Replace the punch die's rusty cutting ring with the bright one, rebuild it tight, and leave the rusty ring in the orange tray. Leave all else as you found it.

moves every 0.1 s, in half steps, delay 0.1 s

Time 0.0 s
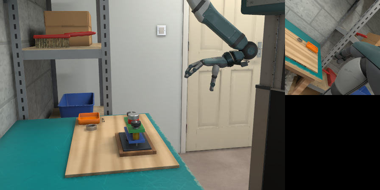C512 R558548542452588499412453507096t515488623i521606624m504606625e546452547

hold
B501500504
B505500515
B510500529
B515501543
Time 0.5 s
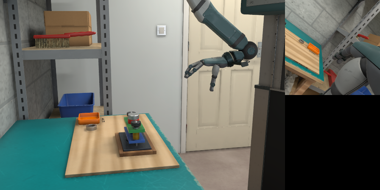C512 R557548537453588496412453504096t515488623i521606624m504606625e544452541

R499500498 B518501554
R501500498 B521501562
B523501569
B524502573
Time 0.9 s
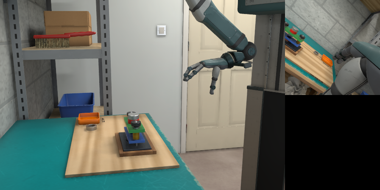C512 R554548520454588489413453490096t515488623i521606624m504606625e541452525

B524502573
B524502568
B522501562
B518501553
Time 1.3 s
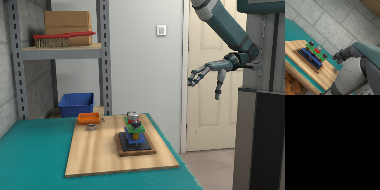C512 R554548495457588479417453471096t515488623i521606624m504606625e541452497

B514501543
B510501530
B506500516
R499500501
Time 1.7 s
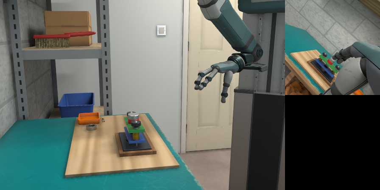C512 R557548482460588474421453461096t515488623i521606624m504606625e544452480

hold
hold
hold
hold
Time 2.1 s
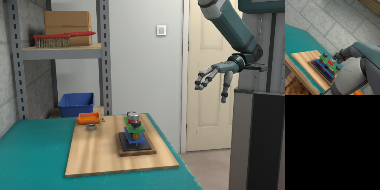C512 R557548482460588474421453461096t515488623i521606624m504606625e544452479

hold
Ri501500500
Ri502500500m501500500
Rm502500500
Rm502500500
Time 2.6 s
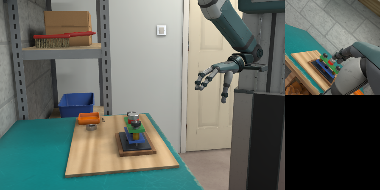C512 R557548482460588474421453461096t515488623i523605624m505606625e544452479

hold
Ri501500500
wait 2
R483492501501504496500t500511501i500485501m500488500
R463484498504506493500
R438472496505510489500t500514501i500487500m500488500
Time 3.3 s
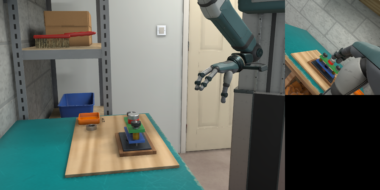C512 R555548482461589475420454462096t515490624i524601625m506604625e543450480

R415464494507514481500t500512500i500490500m500488500
R402456493508514477500t500512500i500488500m500488500
R395452495508514477500t500512500i500488500m500488500
R391452496508514477500t500511500i500495500m500489500
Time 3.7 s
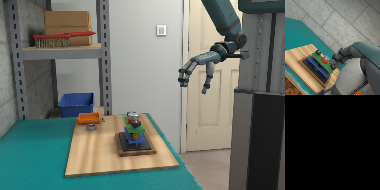C512 R538541480471594482412466467063t515507625i524584626m506587625e539423485

R392452498508512477500t500503500i500496500m500495500
R399454496508510477500t500502500m500496500
R412462497505508480500t500499500i500499500m500499500
R435472499504506484500t500508499i500496499m500495499
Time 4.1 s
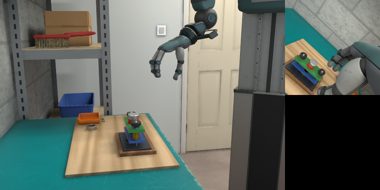C512 R513529479488599490404485475046t515515625i524576626m506577625e546392496

R458482501504504490500t500503500i500499500m500499500
R480490501501502496500t500509499i500495500m500495499
R494498500t500499500i500501500m500501500
hold
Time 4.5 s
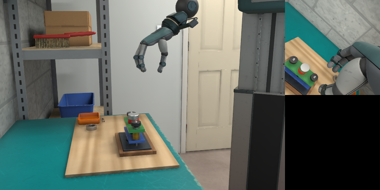C512 R506526479494599492403492477036t515522624i524573625m506573625e547389497

hold
hold
R500508500e500508500
R500524500e500524500
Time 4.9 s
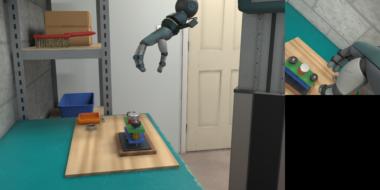C512 R506526479494599492403492477041t515519624i524575625m506575625e547390497

R500540500e500540500
R500550500e497548500
R500552500e496552499
R500548500e497546500
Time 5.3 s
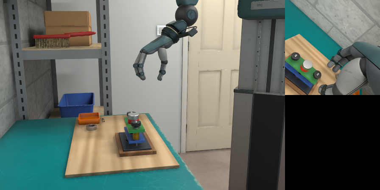C512 R506534479494599492403492477041t515519624i524575625m506575625e547397497

R500542500e500542500
R500536500e503538500
R500528500e507530501
R500516500e506516503
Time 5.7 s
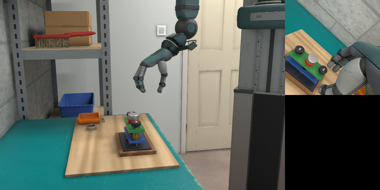C512 R505544479494599492403492477041t515519624i524575625m506575625e547407497

hold
hold
hold
hold
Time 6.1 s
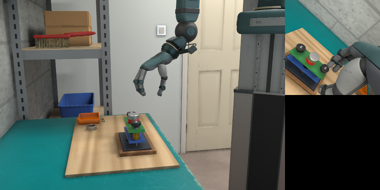C512 R505546479494599492403492477041t515519624i524575625m506575625e547409497

R484508499489514500500t500501500i500499500m500499500
R465518497476530499500t500504500
R443530496462544500500t500500501i500501500m500501500
R432538496453550500500t500499500i500500501m500500501
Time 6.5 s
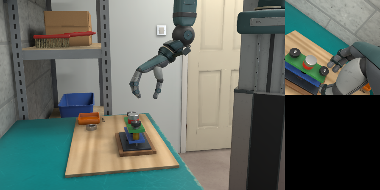C512 R498550478491597476400490499039t515521624i524574625m506574625e544415498

R445548497459542500500
R463552498472528501500i500499500m500499500
R480550501484514502500
R494544503
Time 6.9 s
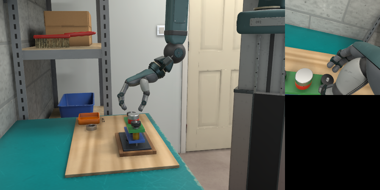C512 R489560476483589458403493524040t515519624i524574625m506574625e538429498

R500526503
R500508503500500500500
hold
R500500500
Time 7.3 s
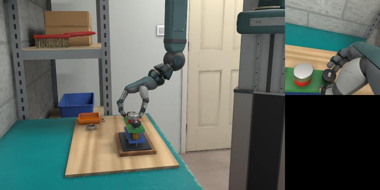C512 R489564477483589458403493524040t515519624i524574625m506574625e537433498

Rt500505500i500495500m500496500
hold
R501500501i500495500m500495500
Rt500499500i500495500m500495500
Ri500495500m500495500
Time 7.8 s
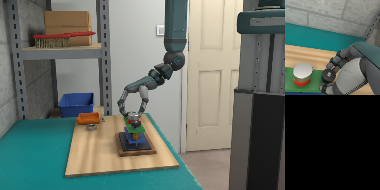C512 R489563477483589458403493524031t515523624i524569625m506570625e537433498

Ri500495500m500495500
Ri500500499m500495500
Ri500501500m500495500
Rm500494500
hold
Rt500502500i500499500m500499499
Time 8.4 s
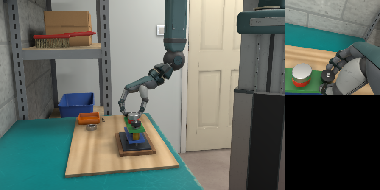C512 R489563477482589458403492524030t515521624i524567626m506564626e537432498

Rt501516497i499492498m500493497
R503504497501498499500t503529491i498486495m499486493
R501502496510492498500t504536486i497482493m499482491
R498500496518484495500t504533487
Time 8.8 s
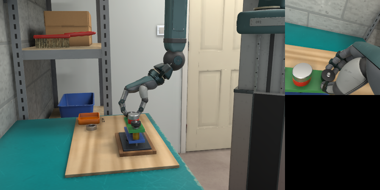C512 R489563477484590460403492521022t515527623i524565625m506563624e537432498

R500498494523480496500t504533486i497481493m499482492
R500498494523478499500
R500500494523476499500
R500498494523476499500t502533486
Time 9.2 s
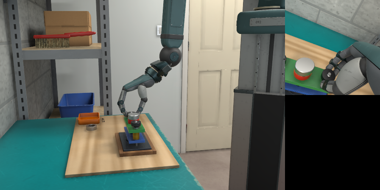C512 R489563477491596474400492504020t518528623i523565625m505561624e538429497

R500498494520478499500
R501500493520478502500
R501500493520476502500t498533486m501485493
R501498493520476502500
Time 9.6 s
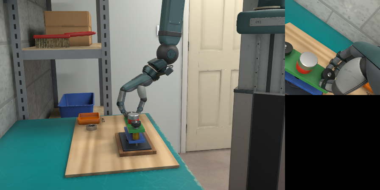C512 R489563477494599486401492488020t521528623i522565625m504560624e538428497

R503498491520476505500t495533486i499480493
R504500493520474505500
R504500493520474505500t493533486
R504500493519474507500
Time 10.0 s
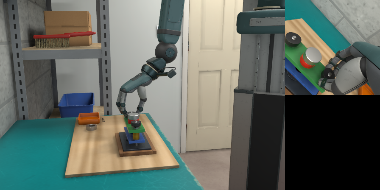C512 R489563477492600499405492469019t523529623i525565625m505561625e539427496

R504500493517474508500t490532486i496481493m500484492
R504500493519474509500
R504500493519474509500
R504500493516476509500t489531487m500483491
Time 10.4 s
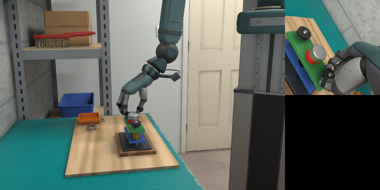C512 R489563477485598511413492451019t522529623i526565625m505561626e539427495

R503500494510486507500
hold
R500500500i496484495m499479489
hold
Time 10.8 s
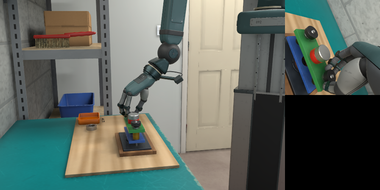C512 R489563476481597515418492444020t510528623i525561624m506564626e540428493

Rt503525491i497490497m500484492
Rt502508498i499497499m502494498
R497498506499502499500t502499500i500501500m501501500
R496498507493514490500t501497500i500503500m500503500
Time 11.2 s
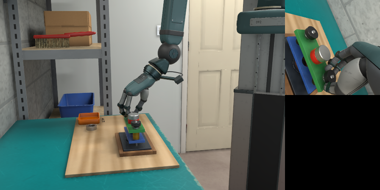C512 R489563476481597515418492444022t509527623i526562624m506565627e540428493

R494496503483526484500t501495500i500505500m500505500
R488496483475532482500t503494501i500508500m501507499
R481498474473534485500t505497501i499508501m501504499
R476500513483528492500t506500501i499503501
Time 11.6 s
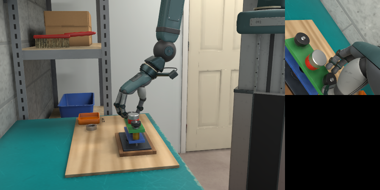C512 R488563472495600501407495465038t510518624i525570625m507572626e540427494

R476498560493522499500t506505500m500499499
R507498559t503507500i499499500
R542500528t501508500
R547500476500492500500t499503500
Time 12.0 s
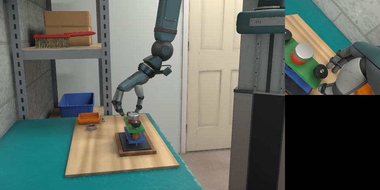C512 R489563482495600498404495474034t517523625i524571625m507571625e539426498

R529500437500486500500t498500500
R494502439501488499500i500491499
R465502467m500494499
R455498521500506500500i500499500
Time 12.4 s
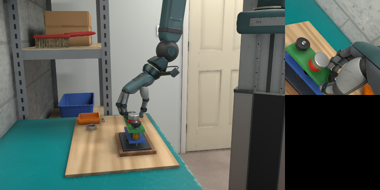C512 R490563472495600498406495468033t515523625i524571625m506572625e540426493

R471498566500516500500m500499500
R506498561499512501500
R540500527t495507499
R546500475501492501500t499502499
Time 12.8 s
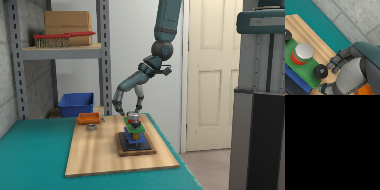C512 R488563482495600498403495475034t515522625i524570625m506571625e538426499

R531500435501484501500t500501500
R497502439501488499500i500492499
R465500467
R455498521500508500500i500499500m500497499
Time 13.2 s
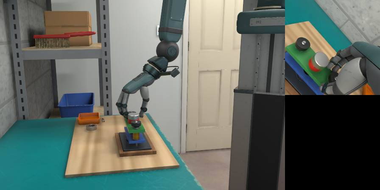C512 R490563472495600498406495468033t515523625i524571625m506572625e540426493

R469500565500514500500m500499500
R506498561500510500500i500501500
R540500527t495507499
R547500473500492500500t499502499
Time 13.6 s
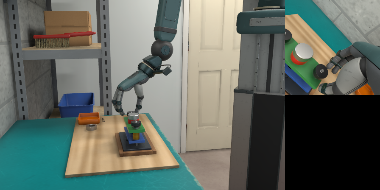C512 R489563482496600499403495474033t515522625i524571625m506571625e539426499

R531498435500484500500
R495502441500488500500i500492499
R465502467500496500500
R455498521500508500500
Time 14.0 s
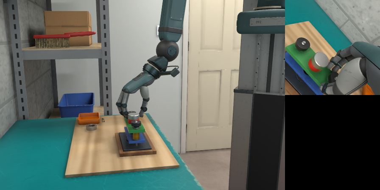C512 R488563472495600499406495468033t515523624i524571625m506571626e540427493

R469500565500514500500
R506498561499512501500t495504500
R540498527500502500500t495507500i500501500
R546500475500492500500t499502500
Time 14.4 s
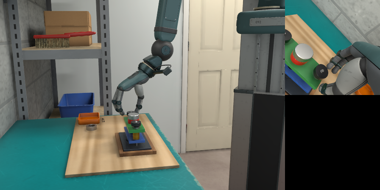C512 R488563482495600498403495475033t515522624i523570625m506571625e539426499

R531500435500484500500
R497502439i501492499
R464502469
R455498521500508500500i500499500
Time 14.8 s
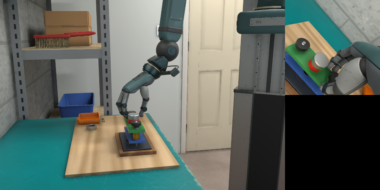C512 R490563472495600498405495468033t514523624i524571625m506572626e540426493

R469500565500514500500
R506498561499510501500
R540498527t496507499
R547500473500492500500t499502500
